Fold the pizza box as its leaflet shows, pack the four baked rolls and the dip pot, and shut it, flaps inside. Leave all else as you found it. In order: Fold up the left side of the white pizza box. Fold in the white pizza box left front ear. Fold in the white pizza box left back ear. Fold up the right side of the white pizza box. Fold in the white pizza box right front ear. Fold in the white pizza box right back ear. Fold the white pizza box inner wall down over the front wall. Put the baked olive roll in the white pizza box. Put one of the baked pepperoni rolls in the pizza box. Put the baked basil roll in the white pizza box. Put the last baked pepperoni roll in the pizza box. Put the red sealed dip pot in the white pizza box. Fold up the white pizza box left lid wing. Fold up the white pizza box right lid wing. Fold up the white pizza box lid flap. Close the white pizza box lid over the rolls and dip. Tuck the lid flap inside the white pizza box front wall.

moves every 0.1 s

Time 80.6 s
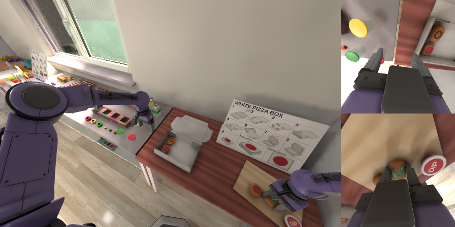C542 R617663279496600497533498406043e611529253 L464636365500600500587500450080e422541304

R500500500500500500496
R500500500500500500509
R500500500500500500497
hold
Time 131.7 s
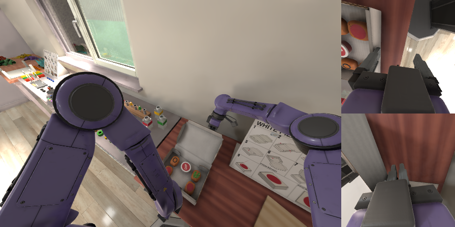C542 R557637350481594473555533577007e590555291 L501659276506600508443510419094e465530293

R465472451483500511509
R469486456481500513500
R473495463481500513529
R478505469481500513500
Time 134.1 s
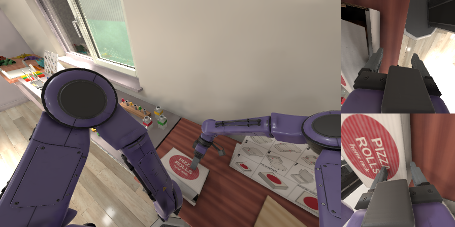C542 R533651317473588462551547572065e593551289 L500657275504600506443507418080e463528293

R500501500
hold
hold
L501491502
L502483504501501500483
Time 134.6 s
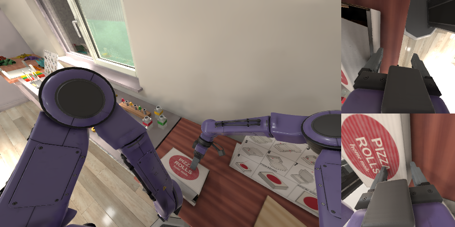C542 R533651316473588462551547572065e592551289 L500656275504600506443507418080e462528292

L504479507501501499500
R500502500501500499500 L506484509501501499479
L509493514
R500502500502500499500 L512501517
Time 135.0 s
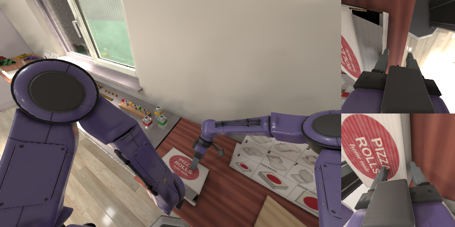C542 R533651317473589462552546572065e592550289 L502650278505600507442509419050e457525292

R500502500502500498500 L513505519
R500502499502500498500 L512506518
R500504499503500497500 L509504513
R499506498505501496500
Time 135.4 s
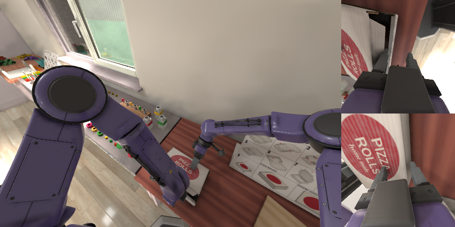C542 R533651317475590465553543573065e592549288 L506652284505600507442508419050e457529295

R499505498507500495500
R499506498509500494500 L500499500
R499507498510500493500
R499507498509500493500 L499499499
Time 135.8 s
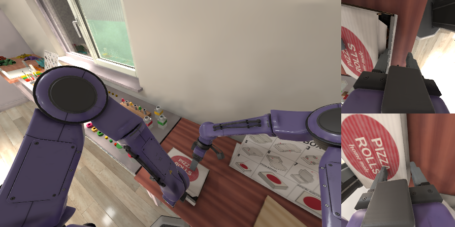C542 R533652317481595475555532577065e589545288 L506653283505600507442508419050e458529295

R499507498507500494500 L499499499
R499507498505500495500 L498498497
R499505499504500497500 L495495494e496496497
L494491491
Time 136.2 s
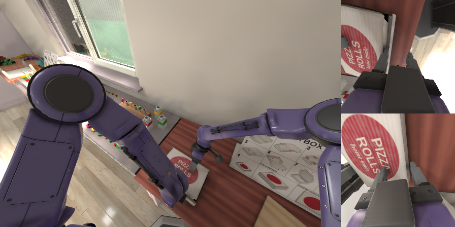C542 R532653316486597480557525578065e585541287 L505652282505600507442509419050e457528294

L497486495
L502483503501500499480
L505485508
L505489508501500499500
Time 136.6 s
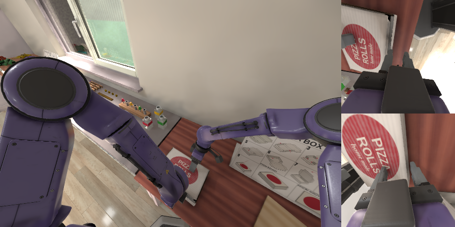C542 R532653316486597481557524579065e584540287 L505646282506600508442510419030e453525293

hold
L501498502
hold
L500500500500500500490
hold
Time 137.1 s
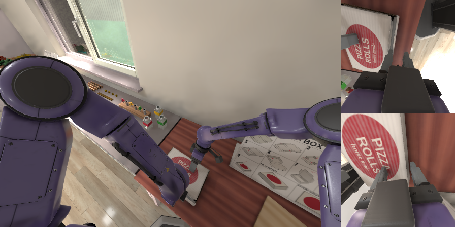C542 R532653316486597481557524579065e584540287 L506645283506599508442510419020e452525293

hold
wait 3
L508501512501500500500
L516502523502500499480
L519503527502500498500
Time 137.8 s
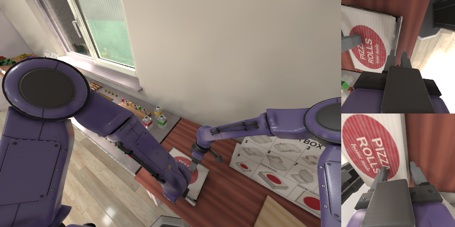C542 R532653316486597481557524579065e585541287 L507645285506599509442511419020e453526294

L515505522502499498500e505510508
L509510513
L503514505
L500517500
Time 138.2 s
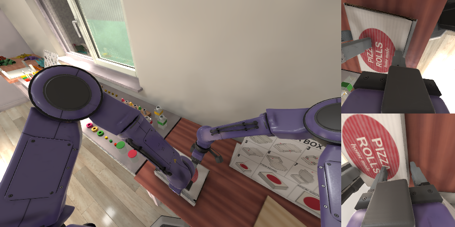C542 R532653316486597481557524579065e584541287 L512649292508599511443514419000e455529296

L500516499
L500514500
L500511500
L500508500
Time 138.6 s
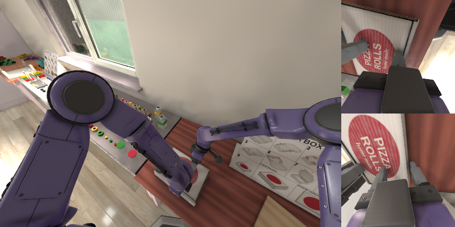C542 R532654316486597481557524579065e584541287 L512654292508599511443514419000e459531297

L500505500
hold
hold
hold
R502495502 L500494500
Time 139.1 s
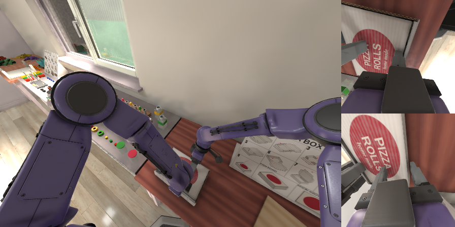C542 R532654316486597481557524579065e584541287 L512654292508599511443514419000e460532297

R503488504 L499484499
R504480505 L498473499
R503475505500500500505 L495468496499501501516e472487496
R503468505 L486466492497500502500e464488497
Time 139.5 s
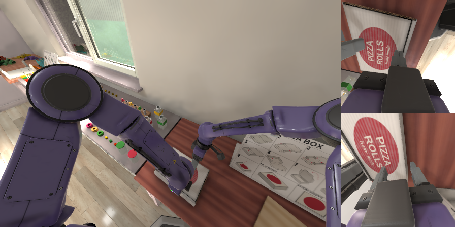C542 R533648317486597481557524579065e586538284 L511647292508599511443514419015e454528295

R503462506500500500514 L476466487495500504532e458489496
R504459506 L469467484493500505500
R503461504500500500510e508487485 L467470482493500506532
R503470503 L473478485494500505500
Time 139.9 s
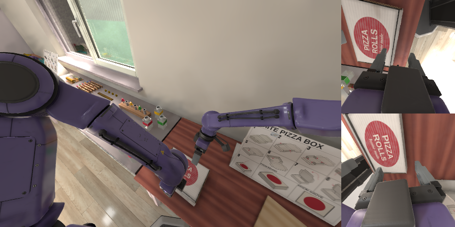C542 R535635319486597481557524579089e589532278 L503636287504600505442506419062e438524293

R501481502499500500505 L482487489496500503516
R501491502 L491494495497500502500
hold
hold
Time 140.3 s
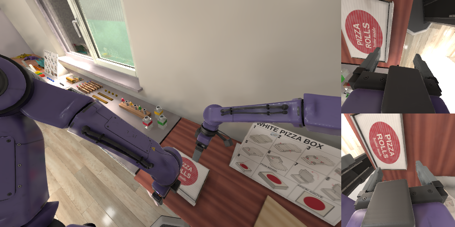C542 R535628320486597480557524579094e590530277 L497631284500600500442500419094e432523292

hold
R500500499
hold
hold
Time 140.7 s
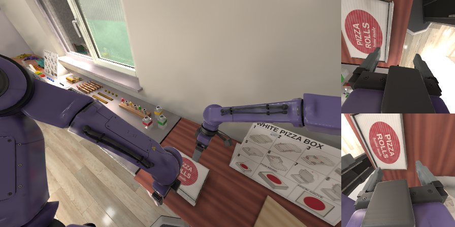C542 R535628320486597480557524579094e590530277 L497631284500600500442500419094e432523292

hold
hold
hold
hold
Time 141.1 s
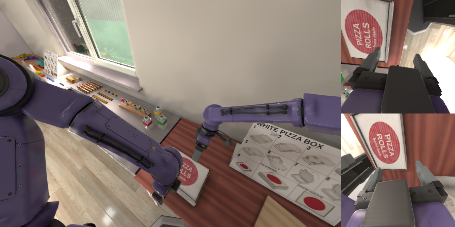C542 R535628320486597480557524579094e590530277 L497631284500600500442500419094e432523292

hold
hold
hold
hold
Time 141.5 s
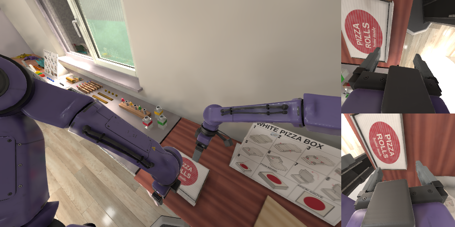C542 R535628320486597480557524579094e590530277 L497631284500600500442500419094e432523292

done
